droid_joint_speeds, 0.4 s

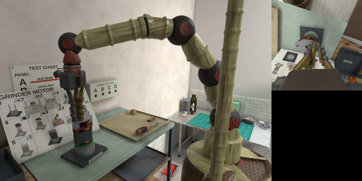R joints -57 21 10 71 0 77 -150, 387 549 190, 0 0 -100, -46 89 0, 8. Torso joints 64. Camera -244 781 440, 74 -64 -22, -65 -76 0

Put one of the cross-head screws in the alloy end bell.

[-0.01, 0.03, 0.00, -0.05, 0.01, 0.03, 2.11, 1.00, 0.000]
